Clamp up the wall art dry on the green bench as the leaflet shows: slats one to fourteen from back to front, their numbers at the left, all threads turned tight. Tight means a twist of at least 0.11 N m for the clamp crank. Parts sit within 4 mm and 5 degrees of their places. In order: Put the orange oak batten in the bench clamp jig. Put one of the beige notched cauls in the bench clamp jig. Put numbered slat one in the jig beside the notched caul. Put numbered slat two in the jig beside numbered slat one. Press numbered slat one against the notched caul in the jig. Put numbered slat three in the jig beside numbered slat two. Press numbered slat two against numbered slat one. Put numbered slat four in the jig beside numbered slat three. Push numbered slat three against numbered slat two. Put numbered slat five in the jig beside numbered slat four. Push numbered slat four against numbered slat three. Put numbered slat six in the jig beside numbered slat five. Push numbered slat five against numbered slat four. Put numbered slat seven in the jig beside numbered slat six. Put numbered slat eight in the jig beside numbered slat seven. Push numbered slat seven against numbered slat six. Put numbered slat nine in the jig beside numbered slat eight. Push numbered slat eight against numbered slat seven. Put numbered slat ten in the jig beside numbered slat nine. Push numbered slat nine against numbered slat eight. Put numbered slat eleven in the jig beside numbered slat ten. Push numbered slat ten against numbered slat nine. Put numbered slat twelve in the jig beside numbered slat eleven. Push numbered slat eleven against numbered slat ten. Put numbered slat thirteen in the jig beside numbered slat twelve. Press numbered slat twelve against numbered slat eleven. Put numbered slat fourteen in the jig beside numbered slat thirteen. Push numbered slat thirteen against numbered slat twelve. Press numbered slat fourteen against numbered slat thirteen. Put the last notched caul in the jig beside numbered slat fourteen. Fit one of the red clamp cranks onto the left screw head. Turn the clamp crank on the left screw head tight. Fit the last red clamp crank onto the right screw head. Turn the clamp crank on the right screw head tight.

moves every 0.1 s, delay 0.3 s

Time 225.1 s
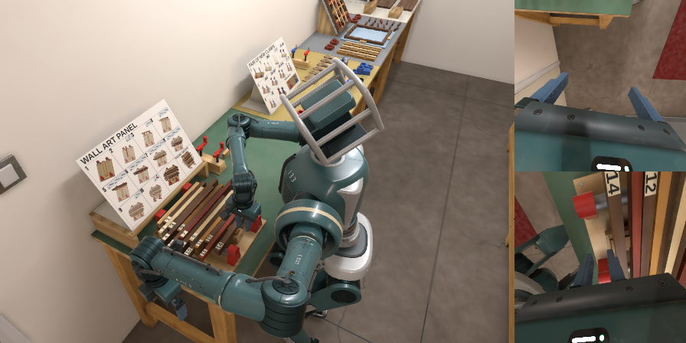C542 R492738435500600501411499546025e484685510 L444709353500600500578500438110e513648323

R491504505
R489502506
R489500506
R490500505
R493500503
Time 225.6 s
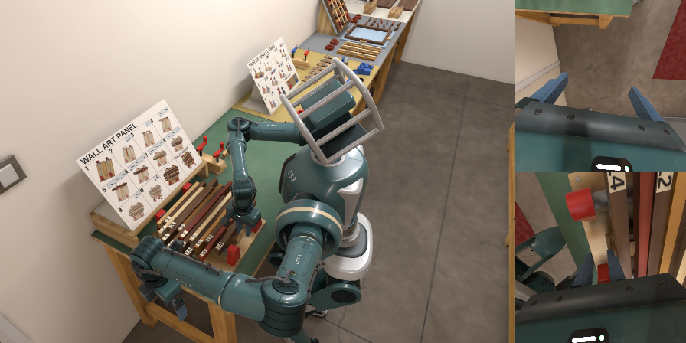C542 R489744437500600500411500546025e485687512 L444709353500600500578500438110e513648323

R496500502
hold
R498500501
hold
hold
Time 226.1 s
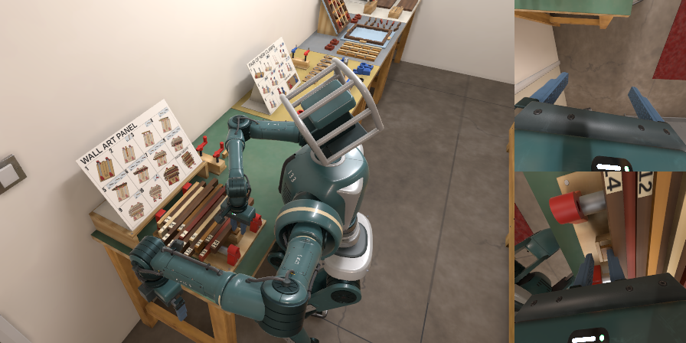C542 R486744438500600500411500546025e485687514 L444709353500600500578500438110e513648323

R500499500
R502498499
R502495499
R501491499
R501480501
R502471505
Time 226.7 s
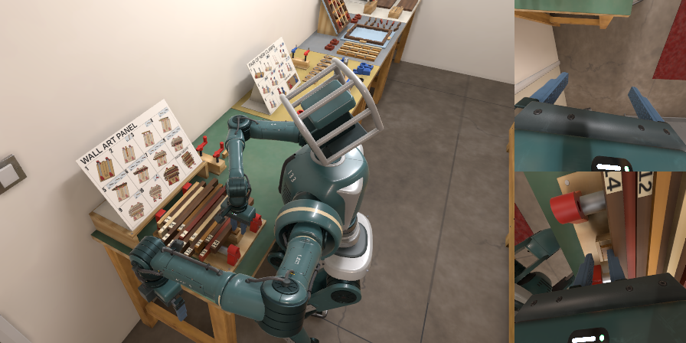C542 R486743438500600500411500546025e485686513 L444709353500600500578500438110e513648323

R503472518
R505481532500500500511
R508491546
R511500556
R511504562
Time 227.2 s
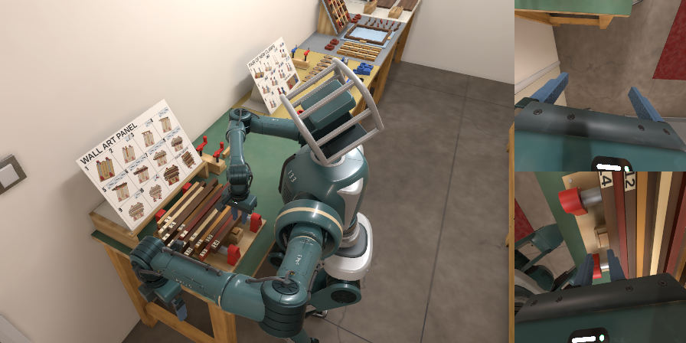C542 R487731445499600500411499546025e486680521 L444709353500600500578500438110e513648323

R509504563
R504503563
R499502563
R496501564501499499500
R494500563
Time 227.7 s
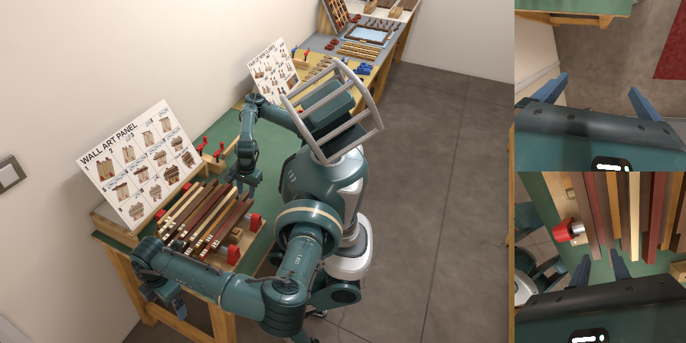C542 R492732477499600500411499546036e503682551 L444709353500600500578500438110e513648323

R493500564
R493500563
R493500564e551499521
R493501564e545498515
R491503562500499500500e537499509
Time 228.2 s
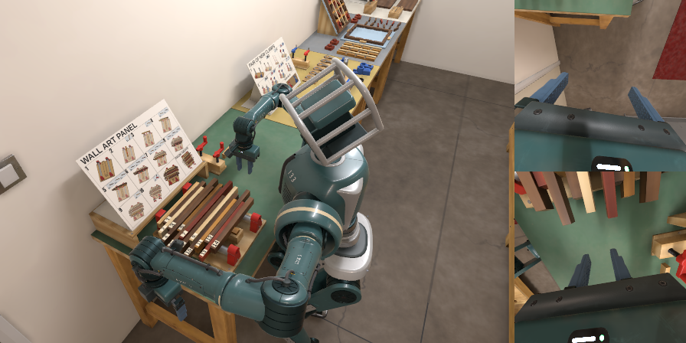C542 R488732511500600500411500545036e532684572 L444709353500600500578500438110e513648323

R488505561
R485509560
R482514559
R479516559
R479516556501499500500
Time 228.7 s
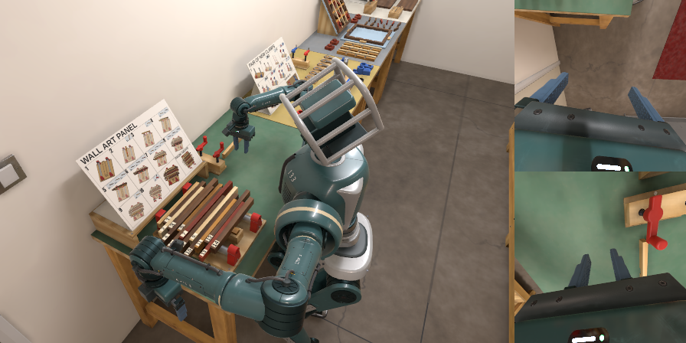C542 R483734543500600499410500544036e550684577 L444709353500600500578500438110e513648323

R480515552
R483513545
R488509531501500501500
R493505516
R496502505
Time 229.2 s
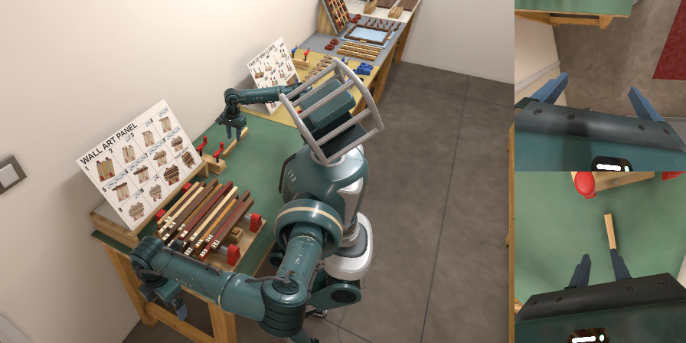C542 R473742572501600499410501544036e547686576 L444709353500600500578500438110e513648323

hold
hold
hold
hold
R501506502
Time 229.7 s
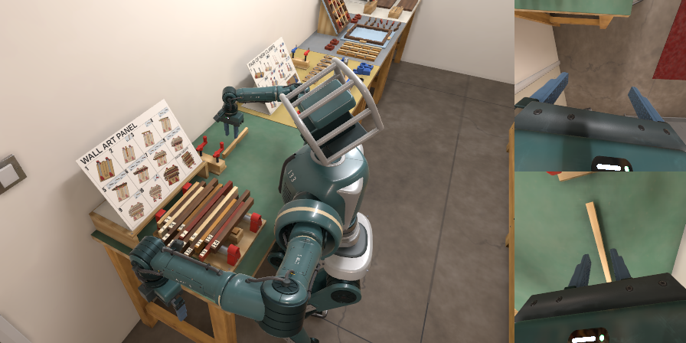C542 R471743576500600500410500544036e546687576 L444709353500600500578500438110e513648323

R502513505
R504524507
R504531507
R503530505
R501523502e498501500
R500513500e497499500
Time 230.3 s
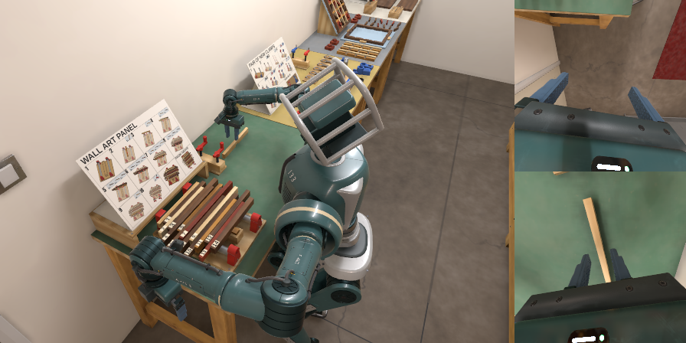C542 R472751578500600500410500544036e547689576 L444709353500600500578500438110e513648323

R500505500e499500500
Re500500500
hold
hold
R500499500500500500464
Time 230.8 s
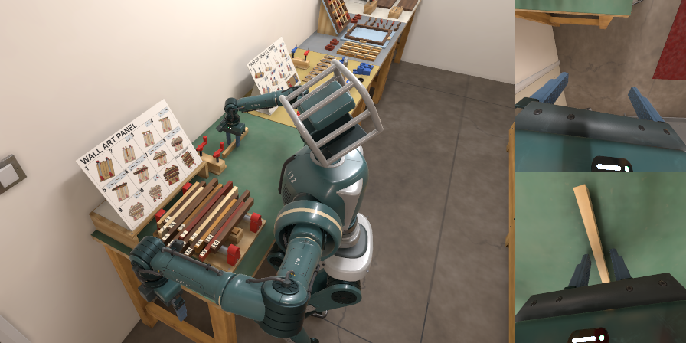C542 R472759579500600500410500544036e546690576 L444709353500600500578500438110e513648323

hold
hold
hold
hold
hold
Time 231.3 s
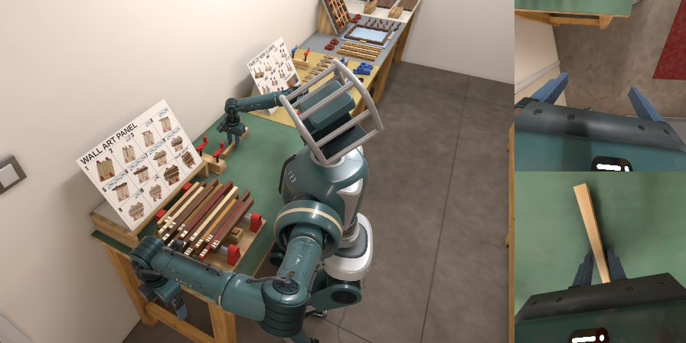C542 R472759579500600500410500544019e546690576 L444709353500600500578500438110e513648323

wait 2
R500496500
R499490499
R498475499
R495461500
R489448500
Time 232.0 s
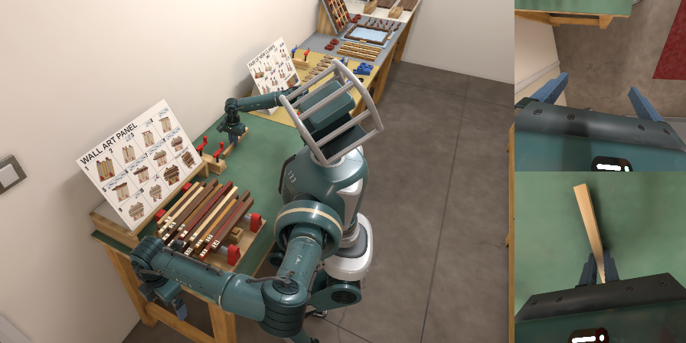C542 R472758579500600500410500544013e546689576 L444709353500600500578500438110e513648323

R483443499
R479442496
R480448489
R488463473
R495478456
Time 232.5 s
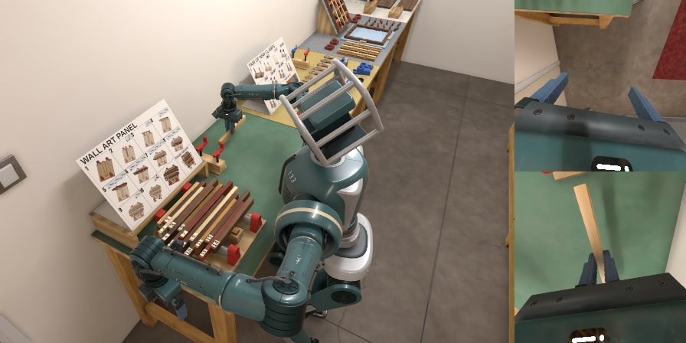C542 R467734579500600500410500544013e541683575 L444709353500600500578500438110e513648323

R500492443
R503498436500501499500
R504501433
R505501433e485496494
R505500432499500500500
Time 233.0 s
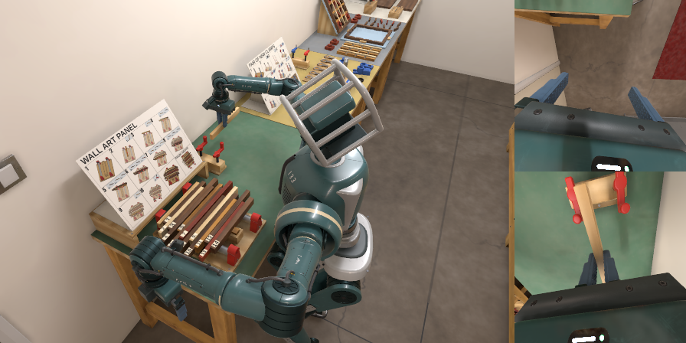C542 R463720558500600501410499544013e534680573 L444709353500600500578500438110e513648323

R505500432
R504501433
R504501434
R505500433
R505500432
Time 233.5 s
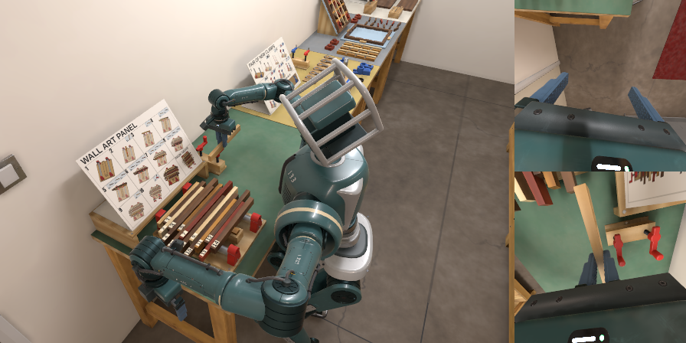C542 R466720523500600501410500545013e522679567 L444709353500600500578500438110e513648323

R504500434
R504500434499501500500e464492462
R505500433
R505500434
R505501434
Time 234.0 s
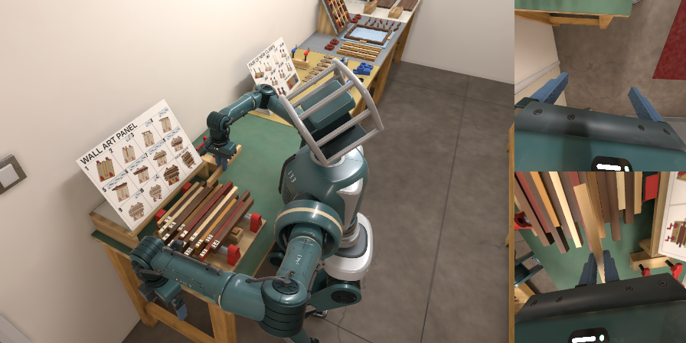C542 R468720487501600501411500545013e502676550 L444709353500600500578500438110e513648323

R506502435
R511509440
R517518447
R523526457
R526530467
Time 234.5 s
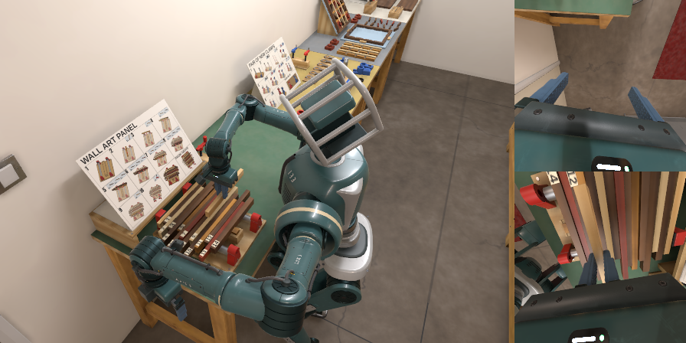C542 R472721452501600501411500545013e487675522 L444709353500600500578500438110e513648323

R520523479
R511513489500501500500
R504505496
R501501499500500500500
hold
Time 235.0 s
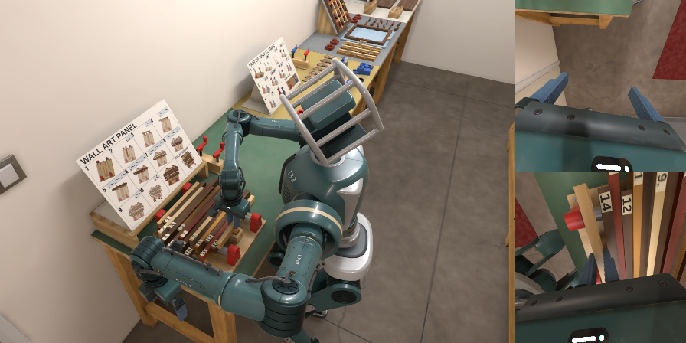C542 R483733434500600500411500546013e484680509 L444709353500600500578500438110e513648323

hold
hold
R499502501
R499505501
R499512500
R499518500499500501500
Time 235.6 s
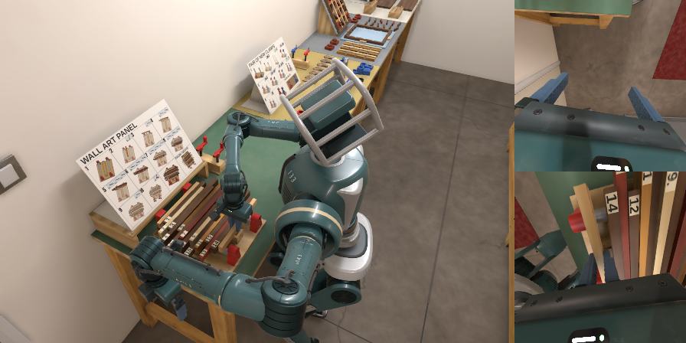C542 R483735433500600501411500546013e484680508 L444709353500600500578500438110e513648323

R499519500
R500516500
R500511500
R500506500
hold
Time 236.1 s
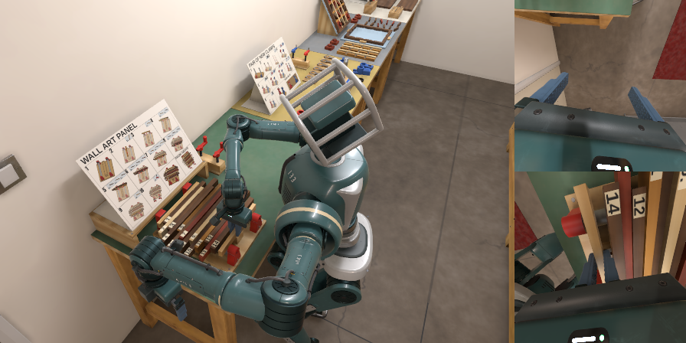C542 R483743433500600500411500546013e484684509 L444709353500600500578500438110e513648323

hold
hold
R500501500500500500510
R500501500500500500505
R500500500
hold
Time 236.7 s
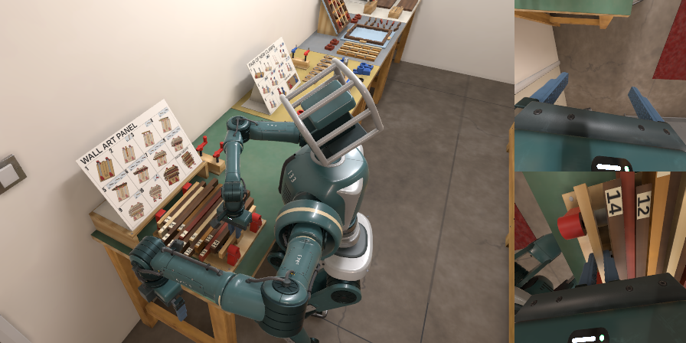C542 R483744433500600500411500546015e484685508 L444709353500600500578500438110e513648323

hold
hold
R500496500
R500491500
R500483500
R500477500
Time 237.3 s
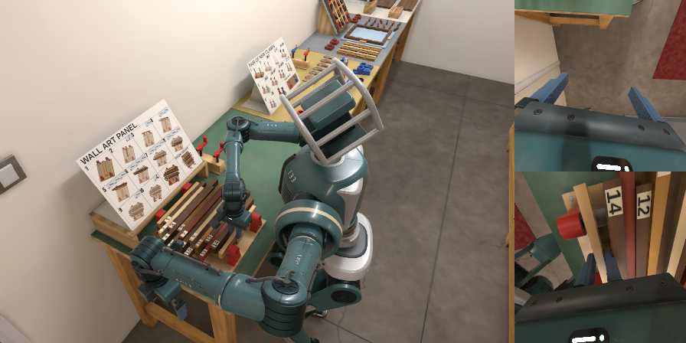C542 R483744433500600500411500546018e484685509 L444709353500600500578500438110e513648323

R500479502
R501483506
R503482521
R505477537
R507479551
